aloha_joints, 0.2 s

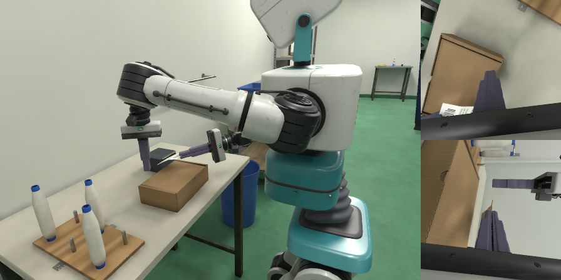R joints 31 50 -66 122 -25 -23 -8, 498 -28 142, 73 67 -15, 19 0 98, 0. L joints 106 16 -115 68 -68 77 -10, 560 108 138, 0 0 -100, 83 56 0, 0. Torso joints 359. Base. Camera -34 701 515, 46 -83 -33, -88 -47 -4
[1.842, 0.274, -2.014, 1.188, -1.184, 1.346, -0.166, 0.00, 0.549, 0.865, -1.152, 2.121, -0.436, -0.395, -0.136, 0.00, 0.359, 0.000, 0.000, 0.000]

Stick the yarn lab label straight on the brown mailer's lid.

[1.843, 0.274, -2.014, 1.188, -1.184, 1.346, -0.165, 0.00, 0.545, 0.816, -1.212, 2.198, -0.423, -0.508, -0.190, 0.00, 0.359, 0.000, 0.000, 0.000]
